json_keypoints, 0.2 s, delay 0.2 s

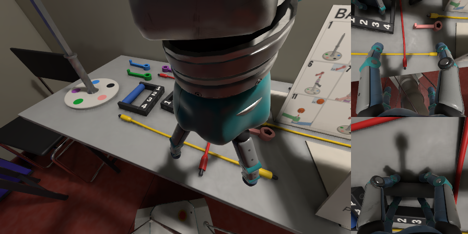R 491 -119 17, 5 7 -100, -99 -10 -5, 55, tips 0 -34 123, 35 0 123, 0 34 123, -35 0 123. L 252 -90 140, 18 -31 -93, 22 -91 35, 126, tips 0 73 123, 73 0 123, 0 -73 123, -73 0 123. Base. Head -8 48. Camera 155 -11 294, 66 -9 -74, -14 -99 0
{"right": {"points": [485.6, -127.6, 136.2, 528.6, -115.2, 18.7, 453.8, -122.9, 14.6], "thumb": [0.0, -34.3, 123.1], "index": [34.6, 0.0, 123.1], "middle": [0.0, 34.4, 122.8], "ring": [-34.5, 0.0, 123.2]}, "left": {"points": [230.8, -52.2, 252.0, 267.8, -156.4, 165.3, 236.2, -23.1, 114.7], "thumb": [0.0, 72.7, 123.1], "index": [72.8, 0.0, 123.1], "middle": [0.0, -72.8, 123.1], "ring": [-72.8, 0.0, 123.1]}, "base": [0.0, 0.0, 0.000], "head": [-0.140, 0.838]}

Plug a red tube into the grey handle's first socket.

{"right": {"points": [485.3, -127.4, 145.8, 528.4, -115.0, 28.2, 453.6, -122.7, 24.1], "thumb": [0.0, -34.0, 123.0], "index": [35.0, 0.0, 123.1], "ring": [-34.4, 0.0, 123.2]}, "left": {"points": [235.0, -55.7, 243.8, 267.5, -156.8, 152.2, 235.3, -22.6, 107.5], "thumb": [0.0, 66.7, 123.1], "index": [66.8, 0.0, 123.1], "middle": [0.0, -66.7, 123.1], "ring": [-66.8, 0.0, 123.1]}, "head": [-0.138, 0.838]}
